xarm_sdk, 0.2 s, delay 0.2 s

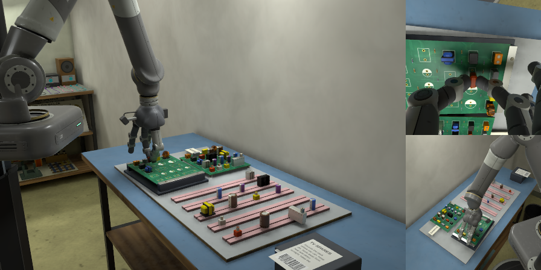R 323 295 883, -4 5 -100, -60 80 7, 4, tips 0 -15 175, 30 95 176, 0 13 178, -30 97 176. Base. Camera 580 -985 1301, -6 96 -27, 100 5 -3
arm.set_servo_cartesian([323.4, 295.2, 882.5, 176.1, 0.1, -143.1])
arm.set_gripper_position(25)
arm.move_thumb(0.0, -15.3, 175.1)
arm.move_index(30.3, 95.2, 176.0)
arm.move_middle(0.0, 12.5, 177.8)
arm.move_ring(-30.3, 97.2, 175.7)
base.move(0.0, 0.0, 0.0)

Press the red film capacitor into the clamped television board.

arm.set_servo_cartesian([323.6, 295.0, 874.5, 176.0, 0.1, -143.1])
arm.set_gripper_position(0)
arm.move_thumb(0.0, 7.0, 164.2)
arm.move_index(30.3, 95.0, 176.1)
arm.move_middle(0.0, -23.5, 157.8)
arm.move_ring(-30.3, 97.0, 175.9)
base.move(-0.1, 0.0, 0.0)
